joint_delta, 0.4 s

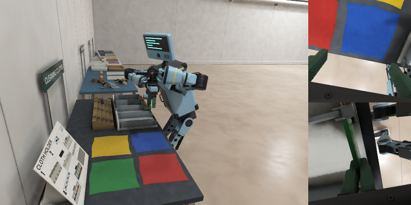R joints 112 13 -104 140 -101 81 38, 220 -40 81, 0 0 -100, -100 -1 0, 5. L joints 46 110 -8 112 113 -99 18, 329 500 311, 0 0 -100, 0 -100 0, 110. Torso joints 446. Base. Camera 615 1643 743, -24 -91 -34, -97 24 4

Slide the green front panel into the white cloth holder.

R495498494498492499500495 B500500500
